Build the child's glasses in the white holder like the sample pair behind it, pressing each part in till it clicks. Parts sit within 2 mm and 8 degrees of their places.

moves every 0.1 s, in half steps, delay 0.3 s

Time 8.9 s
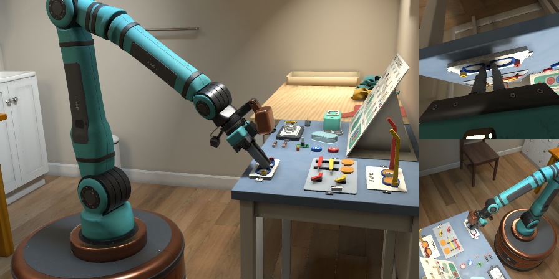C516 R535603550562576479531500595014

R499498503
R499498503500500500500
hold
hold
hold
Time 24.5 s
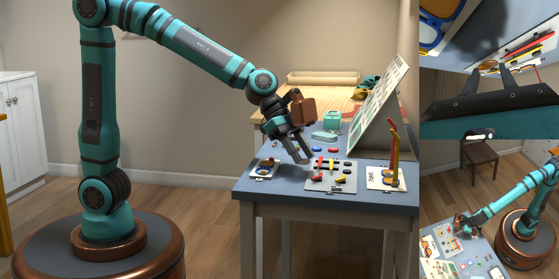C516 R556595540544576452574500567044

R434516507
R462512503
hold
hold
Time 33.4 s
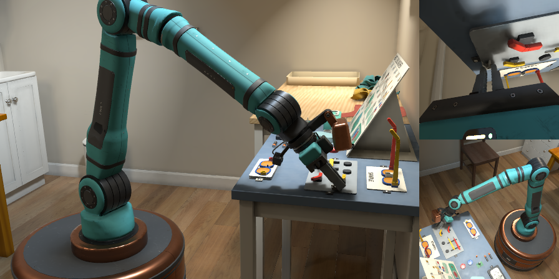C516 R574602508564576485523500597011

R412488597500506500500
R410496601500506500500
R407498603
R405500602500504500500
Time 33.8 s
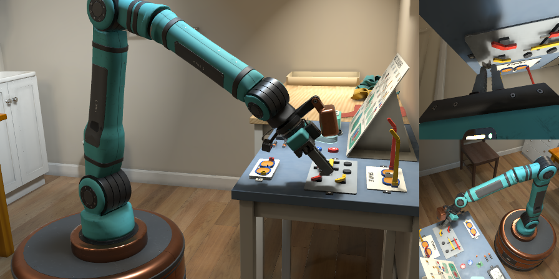C516 R567595516563576484524500597011

R408502601500504500500
R413506597501506502500
R424512583
R440516564
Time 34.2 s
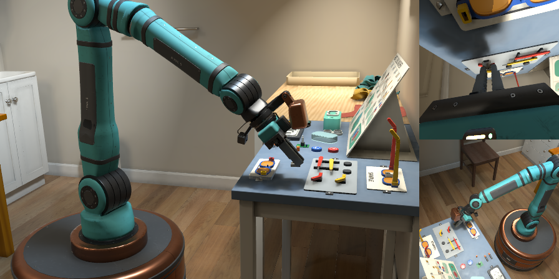C516 R552595533563575482527500596011

R461516542
R480508523502500499500
R492502509
hold
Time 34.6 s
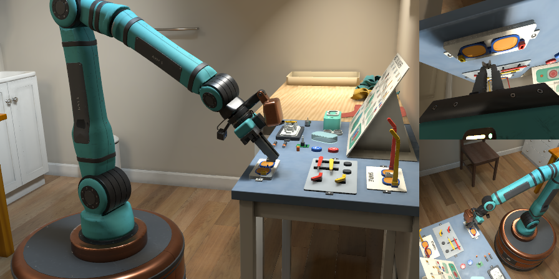C516 R539597547562576480530500595011

hold
hold
R498502501498502501500
R500506500
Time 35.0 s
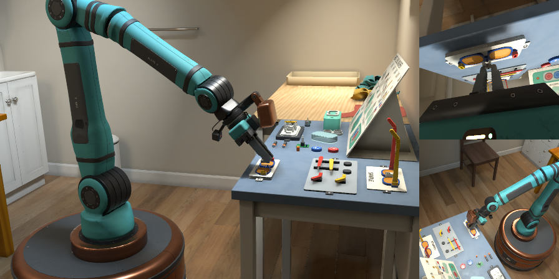C516 R536598550562576481530499595011

R500510500
R500508500
R498508501
R498508501
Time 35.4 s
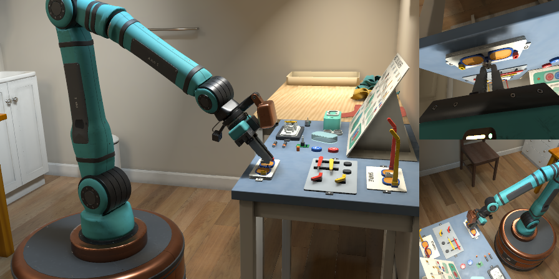C516 R536599550562576480531500595011

hold
hold
hold
hold
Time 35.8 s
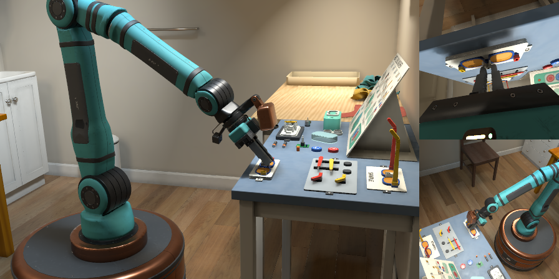C516 R536600550562576480531500595011

R498504501
R500512500
R500518500501500502500
R502522499
R502522499
R502520499
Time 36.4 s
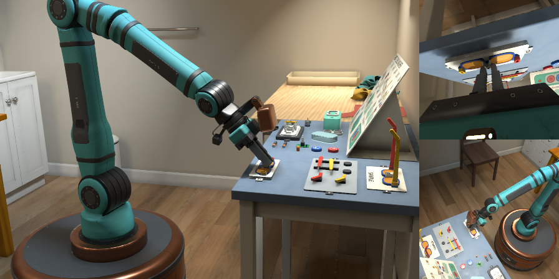C516 R536601550562576480531500595011

R500512500
R500504500499500503500
R498502501
hold
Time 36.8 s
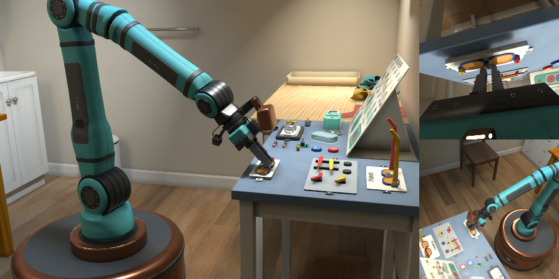C516 R536601550563575480531500595011

hold
hold
R498500501500500500511
R498498501
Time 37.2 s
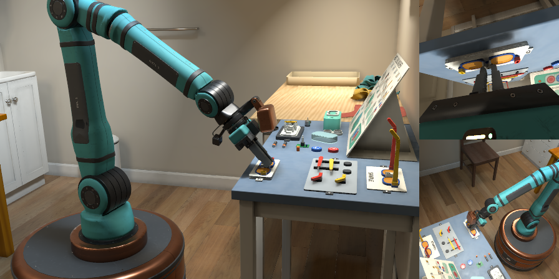C516 R536601550562576479531501595011

hold
R498492501
R503480501500496500500
R509466501500490500500
R520462502500478500500
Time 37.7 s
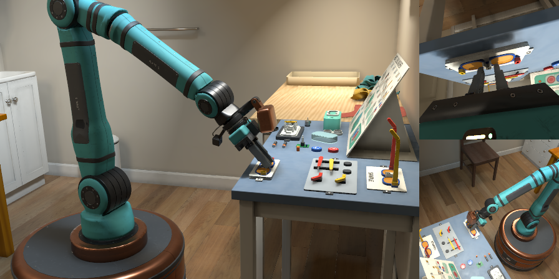C516 R536601549562576479531501595022

R530468501500466500500
R540478502501458498500
R544486503501452496500
R545492505501450496500
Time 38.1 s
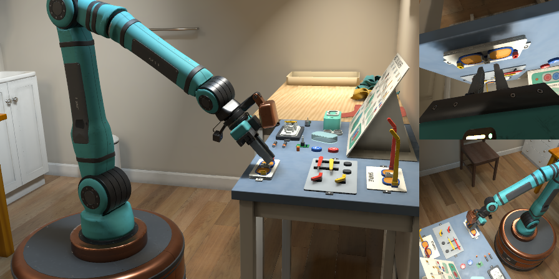C516 R538598550563576482526501596022

R545494504500450496500
R546496503500450496500
R544496503500450498500
R544496504500450498500
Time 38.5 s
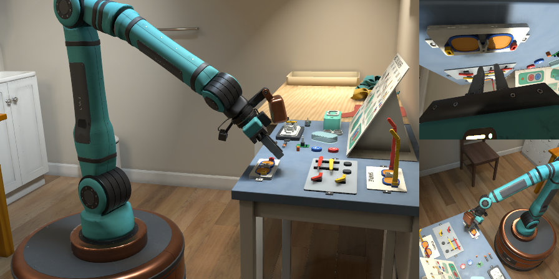C516 R544595550566575499502500600022

R544496505502450498500
R545496504503452497500
R545496503503452497500
R545496502502452496500
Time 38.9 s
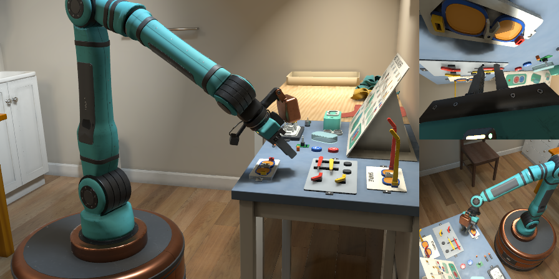C516 R552595550565574517473501596022

R544496502501450498500
R545496504501450498500
R545496502503450500500
R544498503503450497500
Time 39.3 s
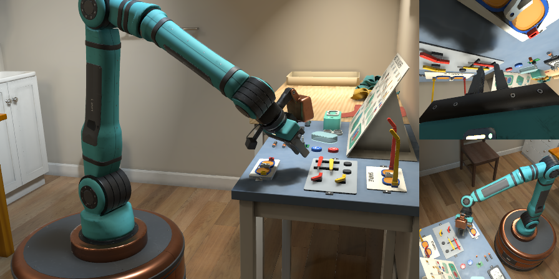C516 R560594551558573535448500585022

R542500502503450497500
R542502502503452497500
R541504503502452499500
R541508503503452501500
